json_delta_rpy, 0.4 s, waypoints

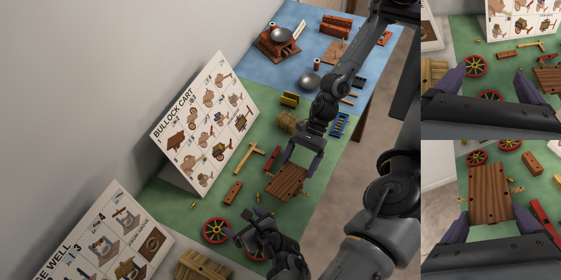R 340 -46 71, 7 78 -62, 99 -14 -6, 84. L 387 233 140, 73 -34 -59, -42 -91 1, 94. Base. Camera 76 681 1234, 39 -48 -79, -85 -51 -12

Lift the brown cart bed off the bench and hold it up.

{"right": {"position": {"x": 30.5, "y": -3.4, "z": 29.6}, "rotation": {"roll": 3.7, "pitch": 6.1, "yaw": -15.7}, "grip": 0.78}, "left": {"position": {"x": -38.4, "y": 0.8, "z": -46.2}, "rotation": {"roll": 1.2, "pitch": 1.9, "yaw": 10.0}}, "base": {"forward": -0.2, "left": -0.1, "turn_left": 0.0}}
